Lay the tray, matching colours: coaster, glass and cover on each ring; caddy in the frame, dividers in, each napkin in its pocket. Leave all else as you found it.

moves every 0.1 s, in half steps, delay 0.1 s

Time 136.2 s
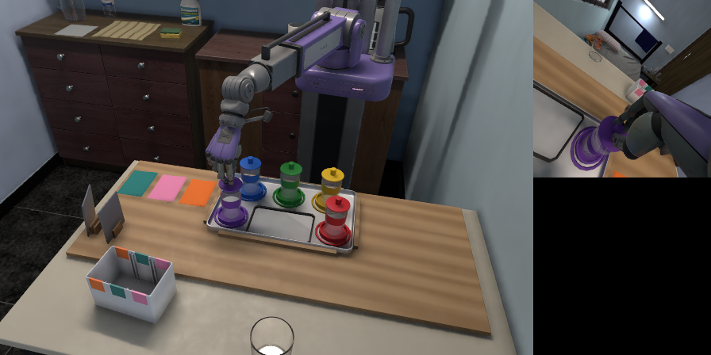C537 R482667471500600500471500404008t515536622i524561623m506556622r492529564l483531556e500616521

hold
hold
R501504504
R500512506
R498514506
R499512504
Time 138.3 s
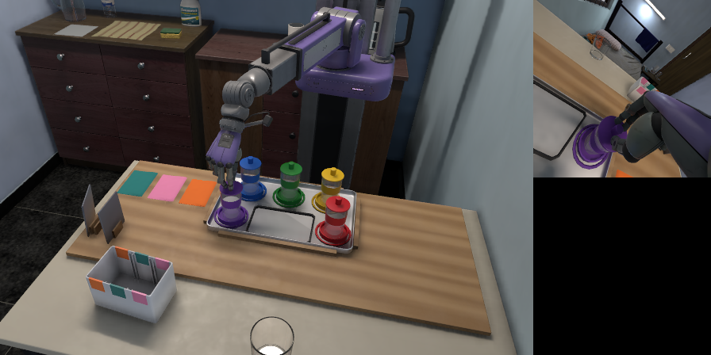C537 R482670472500600500471500404024t515528622i524569623m507566623r493529567l483530558e500618521

R487460481t500489500i500510500m500512500r499502507l500501509
R471458454t500489500i500510500m500511500r499502504l500502507
R455470428t500489500i500511500m500511500r500501503l500502506
R446484410t500489500i499509500m500511500l500501502
R442500404t500488500i500511499m500511500l500501502
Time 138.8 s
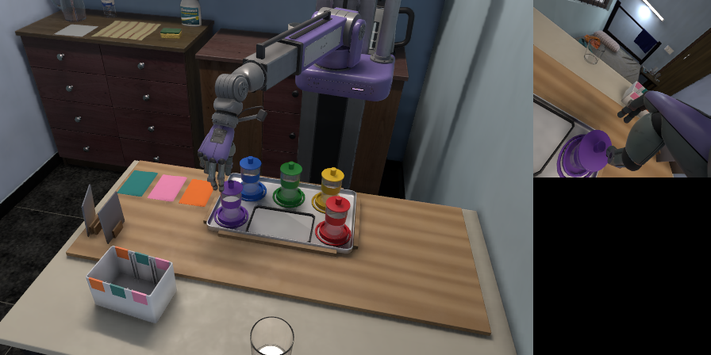C537 R476662461500600500471500404059t515511622i524585623m507584623r491531578l482532569e492612508

R444516405t500488500i500510498m500511500
R447526414t501489500i500511497m500511500
R454530423t501489500i500510497m500511500l500500501
R461528436t500492500m500509500
R469524449
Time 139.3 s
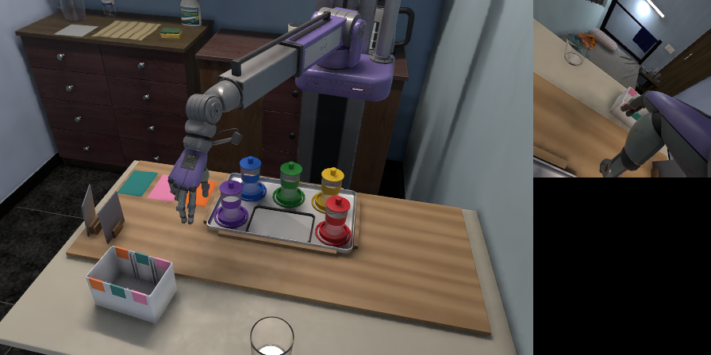C537 R463667439500600500471500404093t515493622i524602620m507602623r492531578l482532570e479617486

R475520462
R482516473
R489508483
R496502494
hold
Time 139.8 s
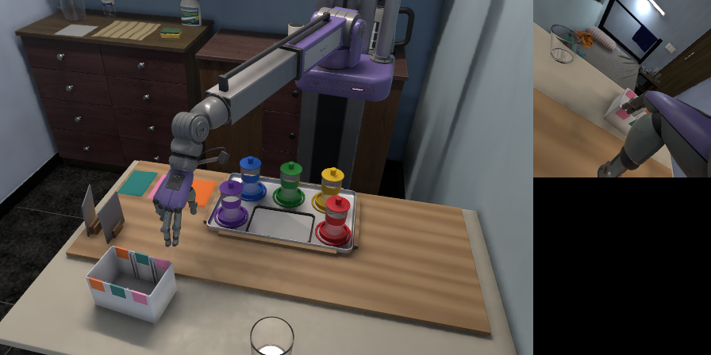C537 R457672430500600500471500404093t515490622i524603619m507605623r492531578l482532570e475620480

hold
hold
B503498500
B513493500
B527485500
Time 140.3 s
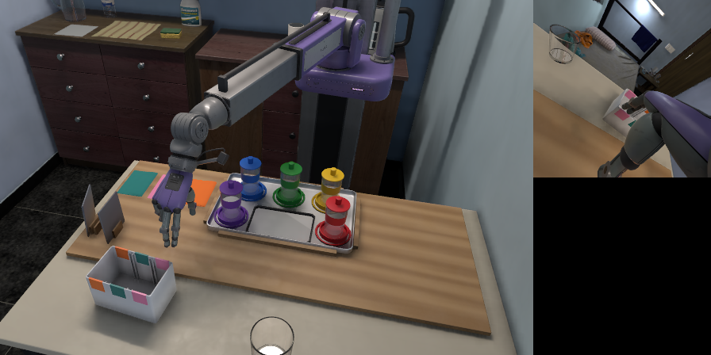C537 R456671429500600499471499404093t515490622i524603619m507605623r492531578l482532570e473621478

B539479500
B546475500
B547474500
B543475500
B535480499
